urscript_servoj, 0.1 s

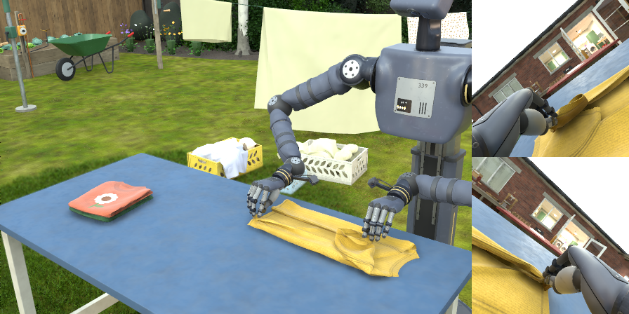R joints 21 63 -64 112 -45 -49 110, 532 -289 39, 64 0 -77, 77 1 64, 0, tips 13 42 124, 22 49 125, 3 52 127, -13 47 122, -27 49 109. L joints 44 31 -99 118 -37 -93 98, 469 57 55, 64 1 -77, -77 0 -64, 0, tips 16 -43 124, 22 -54 126, 3 -48 126, -12 -47 122, -28 -49 110. Torso joints 707. Base. Camera 1638 676 785, -68 -64 -35, -68 74 -4
servoj([0.3694, 1.1028, -1.1230, 1.9519, -0.7809, -0.8475, 1.9124]) # right
rq_move(255) # right
set_thumb([0.013, 0.042, 0.124]) # right
set_index([0.022, 0.049, 0.125]) # right
set_middle([0.003, 0.052, 0.127]) # right
set_ring([-0.013, 0.047, 0.122]) # right
set_little([-0.027, 0.049, 0.109]) # right
servoj([0.7710, 0.5324, -1.7316, 2.0510, -0.6479, -1.6166, 1.7159]) # left
rq_move(255) # left
set_thumb([0.016, -0.043, 0.124]) # left
set_index([0.022, -0.054, 0.126]) # left
set_middle([0.003, -0.048, 0.126]) # left
set_ring([-0.012, -0.047, 0.122]) # left
set_little([-0.028, -0.049, 0.110]) # left
set_torso([0.707])
set_base([0.000, 0.000, 0.0000])

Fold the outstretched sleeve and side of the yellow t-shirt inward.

servoj([0.3691, 1.1032, -1.1228, 1.9522, -0.7818, -0.8478, 1.9133]) # right
rq_move(254) # right
set_thumb([0.022, 0.087, 0.096]) # right
set_index([0.018, 0.023, 0.111]) # right
set_middle([0.005, 0.035, 0.118]) # right
set_ring([-0.013, 0.048, 0.122]) # right
servoj([0.7663, 0.5330, -1.7344, 2.0528, -0.6541, -1.6197, 1.7169]) # left
rq_move(254) # left
set_thumb([0.022, -0.088, 0.094]) # left
set_index([0.018, -0.027, 0.112]) # left
set_middle([0.006, -0.034, 0.117]) # left
set_little([-0.027, -0.050, 0.109]) # left
set_base([0.000, 0.000, 0.0006])
